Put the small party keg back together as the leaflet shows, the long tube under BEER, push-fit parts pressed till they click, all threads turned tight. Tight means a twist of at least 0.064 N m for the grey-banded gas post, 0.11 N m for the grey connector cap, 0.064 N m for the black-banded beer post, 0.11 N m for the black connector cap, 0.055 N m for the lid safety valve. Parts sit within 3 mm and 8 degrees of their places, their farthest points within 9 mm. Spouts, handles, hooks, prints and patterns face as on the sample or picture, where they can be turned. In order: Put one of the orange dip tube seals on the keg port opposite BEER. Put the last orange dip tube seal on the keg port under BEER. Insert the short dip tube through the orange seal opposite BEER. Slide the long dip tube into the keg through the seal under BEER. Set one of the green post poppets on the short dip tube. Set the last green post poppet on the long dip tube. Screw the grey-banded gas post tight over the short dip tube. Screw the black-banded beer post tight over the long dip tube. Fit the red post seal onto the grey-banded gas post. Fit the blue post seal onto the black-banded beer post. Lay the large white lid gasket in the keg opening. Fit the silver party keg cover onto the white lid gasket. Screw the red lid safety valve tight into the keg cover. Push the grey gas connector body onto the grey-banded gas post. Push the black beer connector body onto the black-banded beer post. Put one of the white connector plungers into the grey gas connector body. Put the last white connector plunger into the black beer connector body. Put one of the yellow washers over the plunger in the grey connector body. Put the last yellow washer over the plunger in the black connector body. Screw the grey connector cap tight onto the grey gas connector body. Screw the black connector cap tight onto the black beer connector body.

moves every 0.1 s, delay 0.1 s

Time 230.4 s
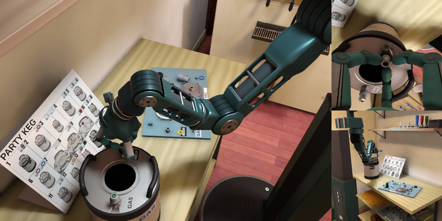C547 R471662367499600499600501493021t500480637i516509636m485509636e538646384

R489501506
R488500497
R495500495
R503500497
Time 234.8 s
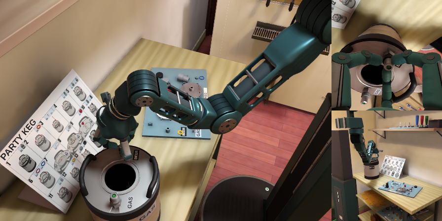C547 R470663367499600500600501493020t500482636i516509636m484509636e537645384

hold
R501500500
R504500499
R507500500m499500500
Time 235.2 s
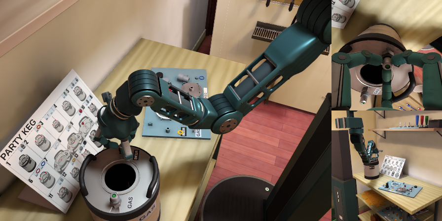C547 R470663367500600500600500493019t500482636i516509636m485509636e538646384

R503500505
R496500510
R490500505t500501500
R488500495
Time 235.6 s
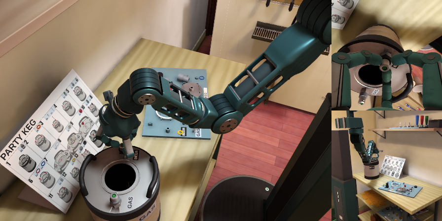C547 R470663368500600500600500493022t500482636i516509636m481511637e537646385

R494500489m503498499
R503500488m503498499
R511500494
R514501502
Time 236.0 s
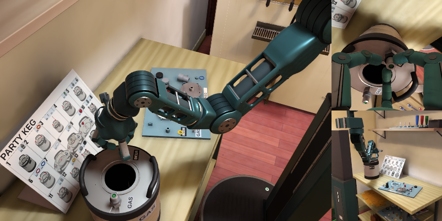C547 R470663366500600500600500493022t500482636i518510637m484509636e537645383

R507500509i497498499m499500500
R496500511i499499500
R488500507
R487500497
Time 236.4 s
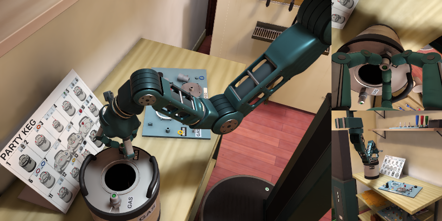C547 R470663368500600500600500493022t500481636i516509636m482511637e537645385

R494500490m502499499
R504500487m503498499
R512500494
R514501502
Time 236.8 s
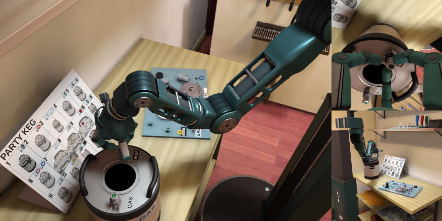C547 R470663366499600500600501493022t500482636i518510638m484509636e537645383

R507500509i497498498
R496500512i499499499
R488501507
R487500497
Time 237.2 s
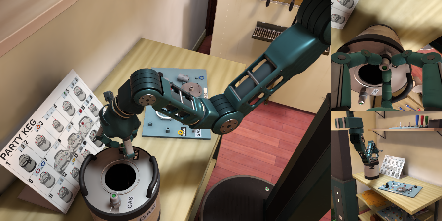C547 R470663368500600500600500493022t500481636i516509636m482510637e537646385

R494500495
R503500496
R507500498
hold
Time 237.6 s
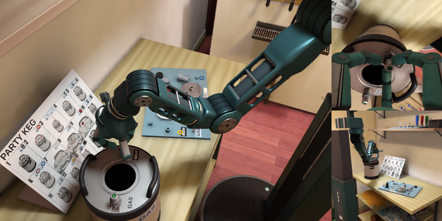C547 R469663367499600500600501493020t500482636i516509636m484509637e537645384

hold
hold
R499501500500501500500t500502500i498499500m502499500
Rt500505500i496498500m504497500
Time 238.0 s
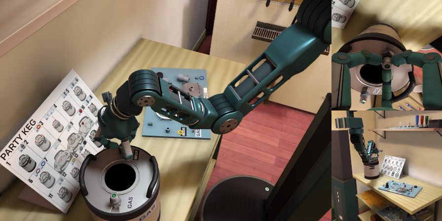C547 R470663367499600500600501493019t500482636i515509636m485509636e537645384

R499500500500502500500i499499500
R500500500500506500500t500504500i501500500m500500499
R500500499500526499500t500499500i499499500m501499499
R500500499500544499500t500502498i495497497m505497497
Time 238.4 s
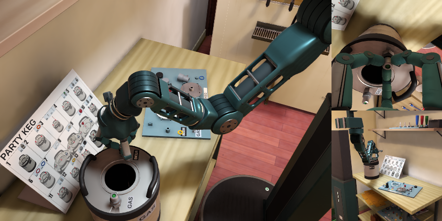C547 R470663367500600499598500478016t500486637i515509637m486508637e537645382

R499500499500536500500t500505496i491495494m509495494
R500500500501516501500t500507495i489494492m510494493
Rt500506496i489494493m509495494
hold
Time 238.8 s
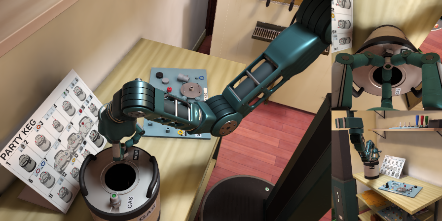C547 R470663367499600500586501448013t500487636i515508636m488507636e536642379

R500499500500500500500t500507496i488493492m510494493
R500499500500505500500t500509494i485492490m513493491
R500499500500511500500i485491489
R500499500500522500500m514493490
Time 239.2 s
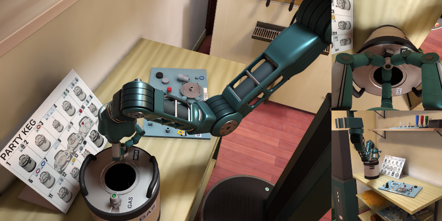C547 R470663367499600500582500442013t500487636i514508636m488507636e535642379

R500500499500528500500
R500499499500522500500
hold
hold
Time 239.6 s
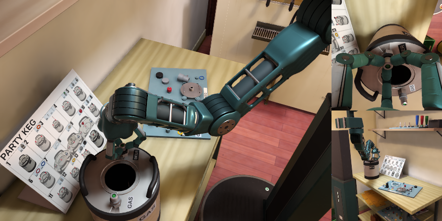C547 R470663367500600500563500422013t500487636i514508636m487507636e533639377

hold
Rt500505497i492495495m508496496
R499500499500499500500t500500499i499500500m501500500
R500500499500498500500t500499500i501500500m499500500
R500500499500493500500t500498500i501501500m498501500
R500500499500473500500t500498499i501501499m498501499
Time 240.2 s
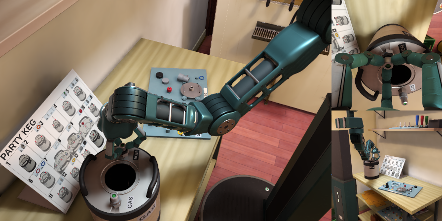C547 R470663367500600500566500425016t500485636i516509637m486508637e533639377

R500500499500452500500t500497499i502501499m498501499
R501500500500440500500t500495500i504502499m496502500
R500500501500441501500
R499500502500461501500i502501500
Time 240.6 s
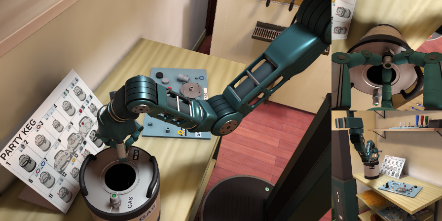C547 R470663366500600500599500489025t500480636i519511636m483510636e537645383

Ri499500500
hold
hold
R501500499500500500500
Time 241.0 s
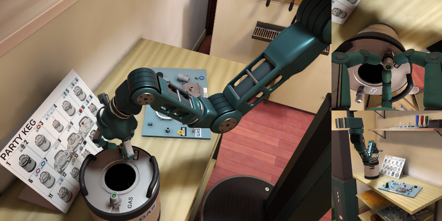C547 R470663366499600500600501503026t500479636i519511636m482510637e537646385

hold
Rt500505501i496498501m505497500
R500500501500501500500
R500500500500502500500t500504500i496498500
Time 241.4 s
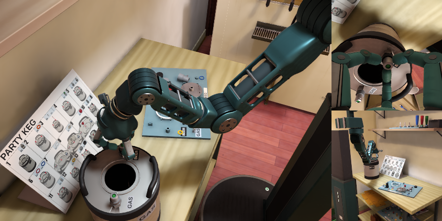C547 R470663367499600500600501503019t500483637i516509637m485509637e537646385

R500500500500502500500t500504500i495497500m505497500
R500500500500512500500t500504500i499500500m500500499
R500500500500529500500t500504500i500500499
R500501500500542499500t500501498i496498497m504498497
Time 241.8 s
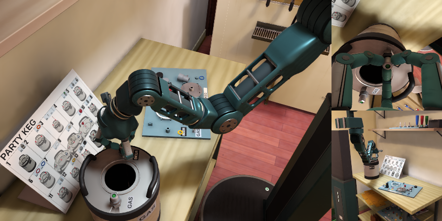C547 R470663367499600500599501484016t500486637i515509638m485508637e537645383

R500500500500547500500t500503496i492495495m509495495
R500500500500538500500t500505495i488494492m511494493
R500499499500520501500i489494493
Rm510495494
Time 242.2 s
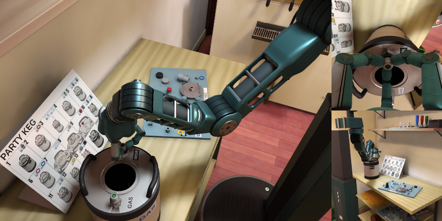C547 R470663367499600500579500439013t500486636i514508637m488507636e535641379

hold
hold
R500499500500505499500t500508494i486492490m513493491
R500499500500512499500t500509494i485491489m514492490
R500499500500523500500
